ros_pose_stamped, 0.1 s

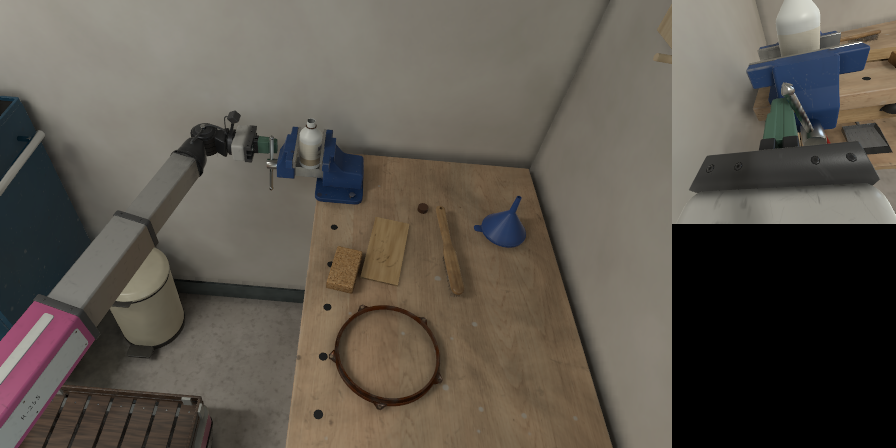R 871 -432 964, 0 -100 0, -100 0 0, 0. Camera -159 -616 1822, 67 0 -75, 6 -100 6
pose: {position: {x: 0.8705, y: -0.4321, z: 0.9641}, orientation: {x: 0.500, y: -0.502, z: 0.499, w: 0.498}}
gripper: {position: 0.0000}

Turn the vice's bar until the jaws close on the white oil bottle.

pose: {position: {x: 0.8265, y: -0.4327, z: 0.9698}, orientation: {x: 0.500, y: -0.501, z: 0.499, w: 0.500}}
gripper: {position: 0.0004}
